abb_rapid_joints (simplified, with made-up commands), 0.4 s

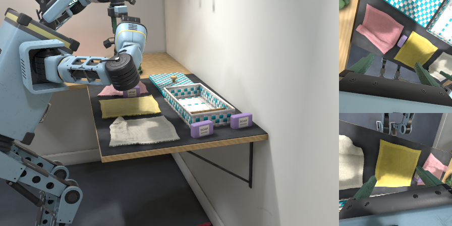R joints 122 64 -64 128 117 -93 59, 378 -220 182, -7 34 -94, -15 93 35, 110. L joints 156 15 -90 83 -59 102 -108, 475 33 306, 0 0 -100, 0 -100 0, 110. Torso joints 305. Base. Camera -241 -1791 590, 44 83 -33, 88 -48 -4
T_ROB_R: MoveAbsJ [121.7,64.3,-63.7,127.8,116.9,-93.1,59.1], v10, fine, tool0;
T_ROB_R: g_MoveTo 110.0;
T_ROB_L: MoveAbsJ [156.2,14.7,-89.6,83.2,-59.2,101.8,-108.1], v10, fine, tool0;
T_ROB_L: g_MoveTo 110.0;
Set_torso [305.0];
Set_base [0.0,0.0,0.0];

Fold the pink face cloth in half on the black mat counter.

T_ROB_R: MoveAbsJ [133.9,56.9,-77.2,129.5,114.6,-92.2,61.2], v150, fine, tool0;
T_ROB_L: MoveAbsJ [155.5,14.8,-89.2,83.5,-59.8,101.8,-107.9], v10, fine, tool0;
Set_torso [307.9];
